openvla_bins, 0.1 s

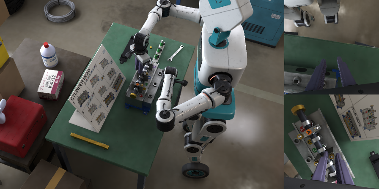R -18 -145 1949, -4 55 83, -56 -70 44, 21. L 134 32 1911, -4 55 83, -5 83 -55, 32. Base. Camera 2517, 4 -56 -83

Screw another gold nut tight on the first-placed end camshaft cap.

128 128 128 128 128 128 0 128 128 128 128 128 128 64 128 128 128
